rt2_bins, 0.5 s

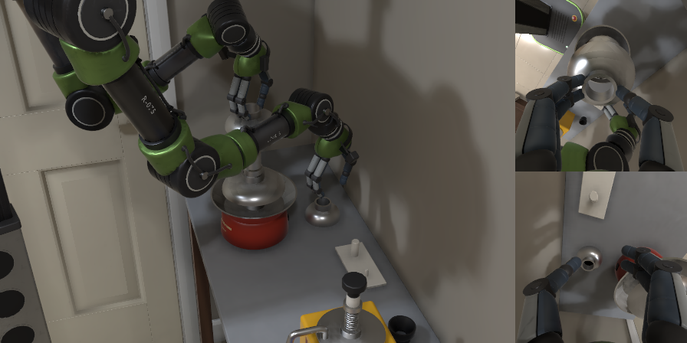R 630 -96 163, -2 0 -100, -100 -7 2, 57, tips 0 -38 146, 12 37 147, -12 36 146. L 497 30 347, -2 0 -100, 94 34 -2, 40, tips 0 28 145, 12 -30 147, -12 -29 147. Camera -176 -1160 1101, 41 72 -56, 86 -51 -2

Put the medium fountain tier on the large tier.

0 128 128 128 128 128 128 139 128 128 128 128 128 128 128 128 128 128 128 85 125 129 128 203 128 128 128 128 128 128 128 128 128
